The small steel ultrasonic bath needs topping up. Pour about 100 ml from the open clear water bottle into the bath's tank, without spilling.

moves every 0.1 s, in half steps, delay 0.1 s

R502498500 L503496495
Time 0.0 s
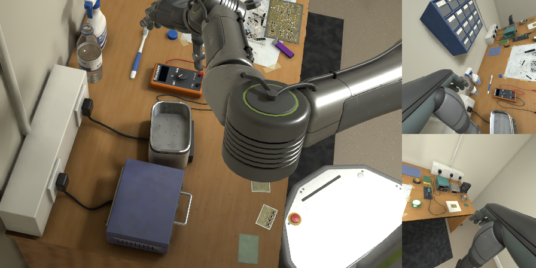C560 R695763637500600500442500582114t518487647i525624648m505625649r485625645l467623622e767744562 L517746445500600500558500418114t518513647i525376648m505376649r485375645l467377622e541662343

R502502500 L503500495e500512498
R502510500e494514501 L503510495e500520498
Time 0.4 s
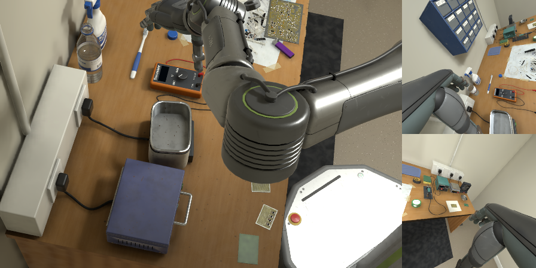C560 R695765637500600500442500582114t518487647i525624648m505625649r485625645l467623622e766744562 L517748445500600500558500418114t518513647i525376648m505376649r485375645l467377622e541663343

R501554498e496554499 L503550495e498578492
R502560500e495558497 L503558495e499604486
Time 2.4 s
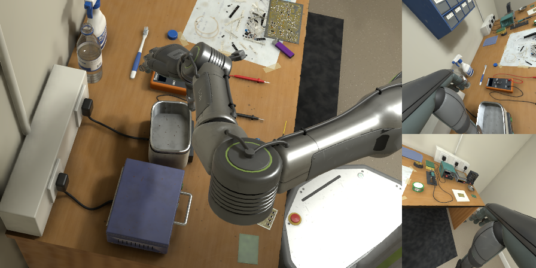C560 R695803637500600500442500582114t518487647i525624648m505625649r485625645l467623622e766784562 L517786445500600500558500418114t518513647i525376648m505376649r485375645l467377622e541701343

L503498495
hold
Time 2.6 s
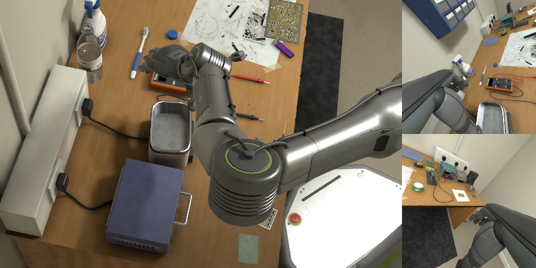C560 R695803637500600500442500582114t518487647i525624648m505625649r485625645l467623622e766784562 L517786445500600500558500418114t518513647i525376648m505376649r485375645l467377622e541702343

L501498498502498501500
L498500500502494501500
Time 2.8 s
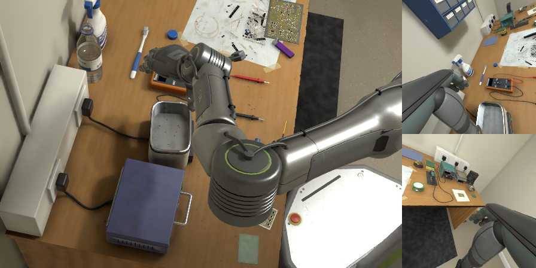C560 R695803637500600500442500582114t518487647i525624648m505625649r485625645l467623622e766784562 L517786445500600500558500418114t518513647i525376648m505376649r485375645l467377622e541702343

L493506506507486502500t500499500i500501500m500501500r500501500
L489510513509478504500
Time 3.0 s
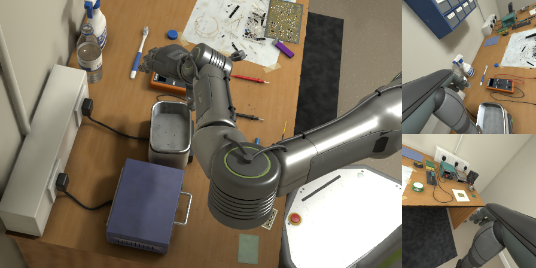C560 R695803637500600500442500582114t518487647i525624648m505625649r485625645l467623622e766784562 L517787445500600501560501420114t518513647i525376648m505376649r485375645l467377622e541704342

L483514516514472505500t500498501i500502501m500502500r500502500l500501501
L482514521515466504500t500500501i500500501m500501500r500501500
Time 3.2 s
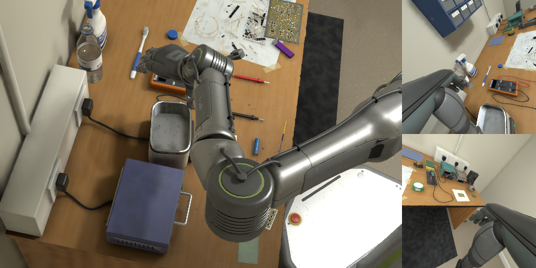C560 R695803637500600500442500582114t518487647i525624648m505625649r485625645l467623622e766784562 L515788447499600504565504424114t518511647i525377649m505376649r485376645l467377622e541713341

L480516521518462506500t500499500i500501500m500501500r500501500
L481516523520458505500m500501500r500501500
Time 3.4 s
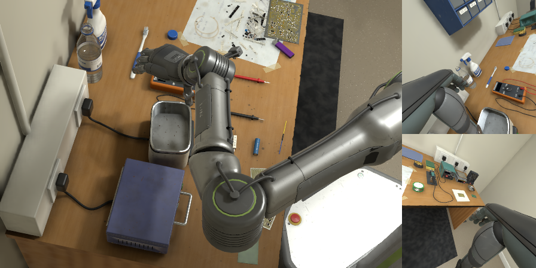C560 R695803637500600500442500582114t518487647i525624648m505625649r485625645l467623622e766784562 L513789449497600508573508432114t518511648i525377649m505377649r485377645l467378623e541725340

L481516523520458507500t500499500i500501500m500502500r500502500l500501501
L481516525520458507500i500497499
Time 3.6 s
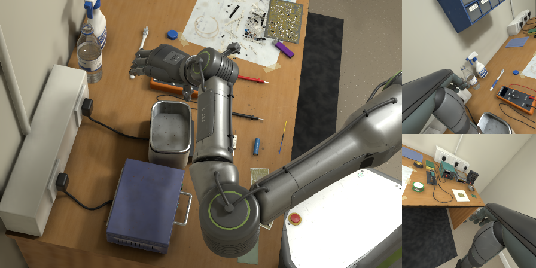C560 R695803637500600500442500582114t518487647i525624648m505625649r485625645l467623622e766784562 L511791451494599514581513443112t518510647i525383650m505378649r485377645l467378623e541737341

L483516525518458508500t500498501m500501500r500502500
L483516525518458506500t500499501m500501500r500501500
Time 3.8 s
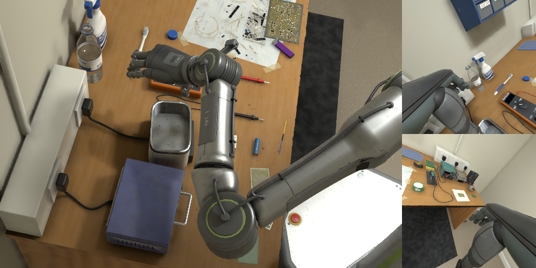C560 R695803637500600500442500582114t518487647i525624648m505625649r485625645l467623622e766784562 L509792454489598519587518454111t518510647i525383651m505379649r485378645l467380624e542750344

L481516525518458506500t500498501i500497499m500502500r500501500l499500500
L481518525518460506500t500495501i500497499m500501500r500501500l500499500
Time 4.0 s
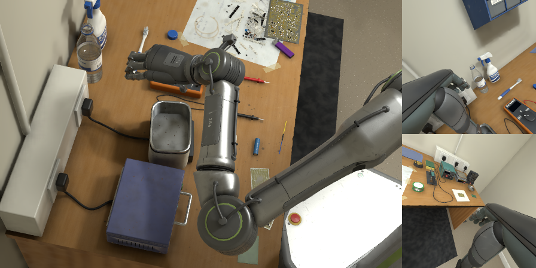C560 R695803637500600500442500582114t518487647i525624648m505625649r485625645l467623622e766784562 L507794456485596523592522467110t518509648i525383650m505379649r485379645l467381625e544763349

L481518525518460508500t500499500i500496499m500501500l501500500
L483518525518458508500t500499500i500498499m500501500r500501500l501500500
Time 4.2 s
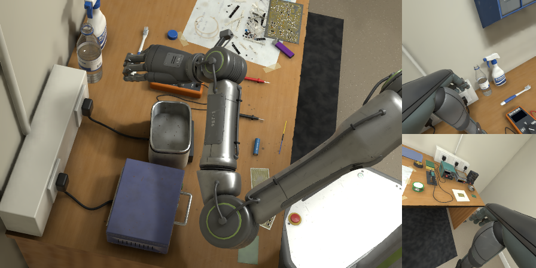C560 R695803637500600500442500582114t518487647i525624648m505625649r485625645l467623622e766784562 L505795459481595526595525480107t518507649i525383651m505380649r485380645l467381625e547774355

L481518525518458508500t500496501i500499500m500503500r500502500l500501501
L481518525518458506500t500504499i500498499m500501500l499500500
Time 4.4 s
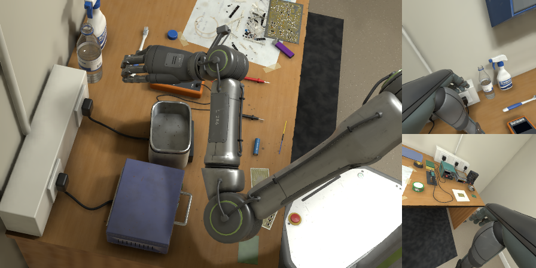C560 R695803637500600500442500582114t518487647i525624648m505625649r485625645l467623622e766784562 L503797461475592529596528494107t518506649i525381650m505381649r485380645l467381625e551785362

L481518525518458506500t500501499i500501499m500502500r500502500l500501501
L481518525518458508500t500499500i500499500
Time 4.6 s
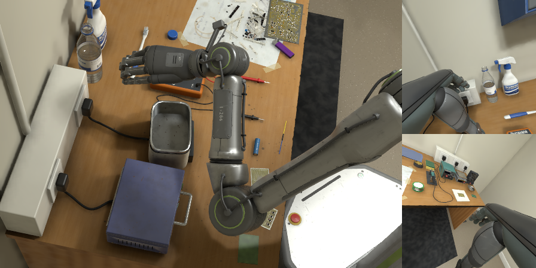C560 R695803637500600500442500582114t518487647i525624648m505625649r485625645l467623622e766784562 L501798464470590531595529508108t518507649i525381650m505382649r485382645l467382625e555794370

L481518525518458508500t500488502i500504501m500504500r500502500l500502501
L481520525518458508500t500499500i500503500m500501500
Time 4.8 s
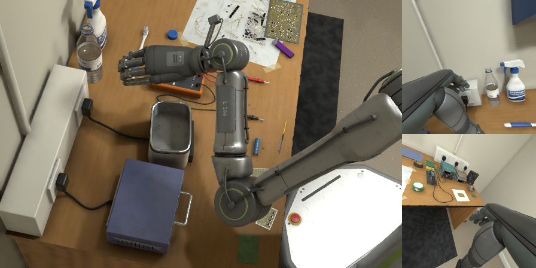C560 R695803637500600500442500582114t518487647i525624648m505625649r485625645l467623622e766784562 L499800466464588532593530522106t518505649i525380650m505383649r485382644l467384626e559801379

L482518527518458508500t500500499m500501500r500502500
L480520528518458508500i500501499
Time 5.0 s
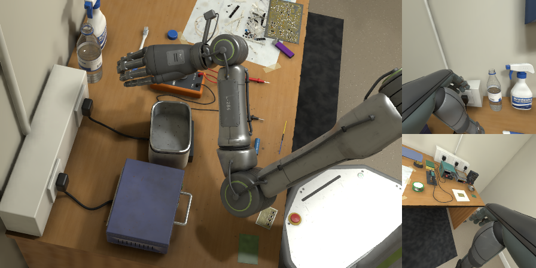C560 R695803637500600500442500582114t518487647i525624648m505625649r485625645l467623622e766784562 L497802469459585532589530535099t518502649i525385650m505385649r485383644l467384626e563807387

L480518528518460506500t500496500i500501500m500504500r500502500l500501500
L479520526518460506500t500501500i500499500m500501500
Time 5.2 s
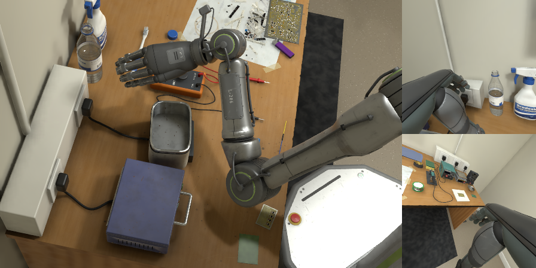C560 R695803637500600500442500582114t518487647i525624648m505625649r485625645l467623622e766784562 L495803471453583531583529548100t518503648i525385649m505385649r485384644l467385626e567811395

L481520525518458506500t500501500i500499500r500502500
L482520527518458508500t500495500i500503500m500501500
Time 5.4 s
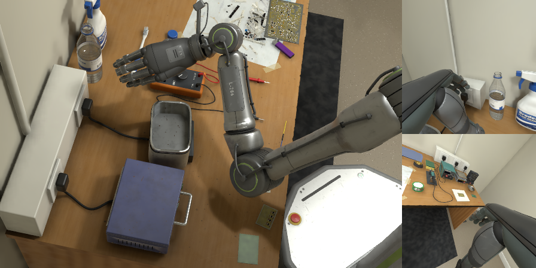C560 R695803637500600500442500582114t518487647i525624648m505625649r485625645l467623622e766784562 L493805474448580529576527559099t518502649i525384650m505387649r485385644l468389628e570813403

L482520527518458508500t500501500i500499500l499497499
L480520528518458508500t500499499i500502499r500501500
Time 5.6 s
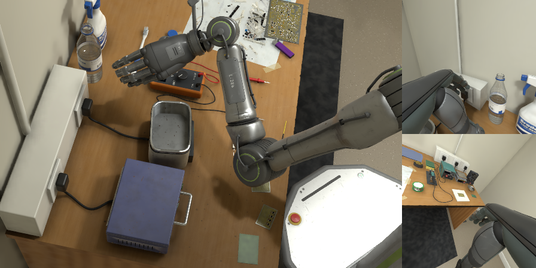C560 R695803637500600500442500582114t518487647i525624648m505625649r485625645l467623622e766784562 L491807476443577527567525570095t518499649i525386650m505387649r485386644l468389628e572814411

L480518528518458506500t500499500i500501500r500502500l499498499
L480520528518458506500t500487501i500506501m500503500
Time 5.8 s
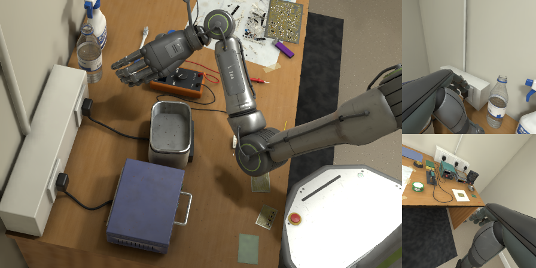C560 R695803637500600500442500582114t518487647i525624648m505625649r485625645l467623622e766784562 L489809479438575523556522580096t518501648i525386649m505388649r485387644l467387627e574814417

L480520528518460506500t500499500i500501500m500502500r500502500
L480520528518460506500t500499500i500501500m500501500
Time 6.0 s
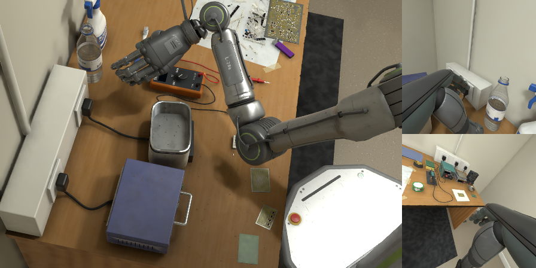C560 R695803637500600500442500582114t518487647i525624648m505625649r485625645l467623622e767784562 L487810481434573519545518587087t518494649i525389650m505389649r485388644l467387627e574812424

L480520528520460505500t500495500i500504500m500502500r500502500l500501501
L480520528520458505500t500502499i500501499m500501500r500501500
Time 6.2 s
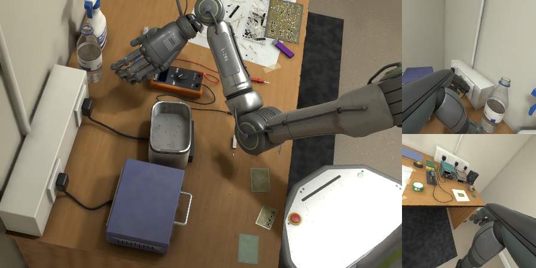C560 R695803637500600500442500582114t518487647i525624648m505625649r485625645l467623622e767784562 L485812484430570515534514593089t518496649i525389650m505390649r485389644l467387627e573810431

L480520528518460506500t500502499i500499499r500501500l500502501
L478520528517464504500i501500500m500501500
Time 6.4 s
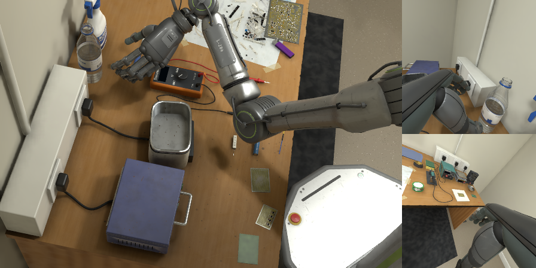C560 R695803637500600500442500582114t518487647i525624648m505625649r485625645l467623622e767784562 L483814486427568510521509597086t518494648i525391649m505391649r485390644l467388628e572807437

L479520526515470503500i500502500m500502500r500502500l500501501
L481516523511478502500
